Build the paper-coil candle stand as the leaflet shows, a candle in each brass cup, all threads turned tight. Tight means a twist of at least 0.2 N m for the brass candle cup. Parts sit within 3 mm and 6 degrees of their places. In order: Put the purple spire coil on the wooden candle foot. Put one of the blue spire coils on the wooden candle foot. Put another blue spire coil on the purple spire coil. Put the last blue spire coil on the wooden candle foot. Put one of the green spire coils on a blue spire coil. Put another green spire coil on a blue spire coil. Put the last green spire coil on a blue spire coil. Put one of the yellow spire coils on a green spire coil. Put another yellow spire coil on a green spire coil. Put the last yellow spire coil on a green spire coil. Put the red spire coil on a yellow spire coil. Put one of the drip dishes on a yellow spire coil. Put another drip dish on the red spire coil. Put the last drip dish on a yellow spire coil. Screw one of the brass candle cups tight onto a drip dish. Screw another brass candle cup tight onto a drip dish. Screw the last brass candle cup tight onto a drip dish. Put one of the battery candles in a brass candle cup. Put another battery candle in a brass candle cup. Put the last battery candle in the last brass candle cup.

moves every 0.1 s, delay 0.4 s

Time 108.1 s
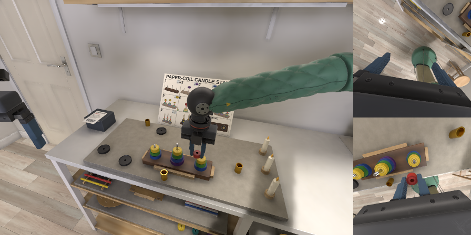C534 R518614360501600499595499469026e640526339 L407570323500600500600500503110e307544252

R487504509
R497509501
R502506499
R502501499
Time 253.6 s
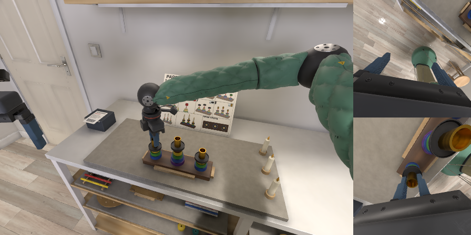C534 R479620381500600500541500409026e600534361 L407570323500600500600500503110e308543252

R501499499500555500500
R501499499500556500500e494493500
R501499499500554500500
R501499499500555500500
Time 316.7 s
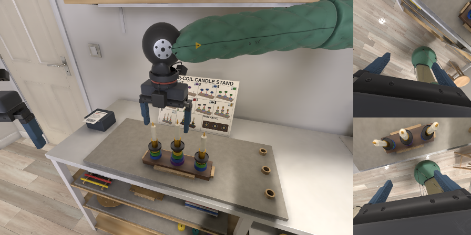C534 R494574347500600500595500468109e619508345 L407570323500600500600500503110e308543252

done
